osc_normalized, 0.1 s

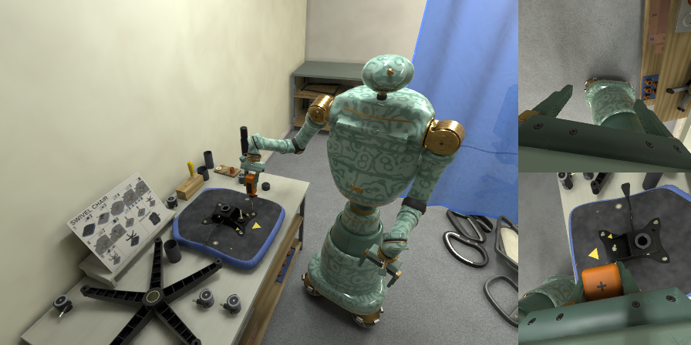R 339 -452 912, 42 11 -90, 27 -96 0, 42. L 365 196 778, -1 -15 -99, -8 -98 15, 110. Base. Camera 1148 309 1745, -62 -54 -57, -63 78 -5

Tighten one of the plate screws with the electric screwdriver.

[-0.011, 0.003, -0.042, 0.000, 0.000, 0.000, 0.43, 0.000, 0.000, 0.000, 0.000, 0.000, 0.000, -1.00, 0.000, 0.000, 0.000]
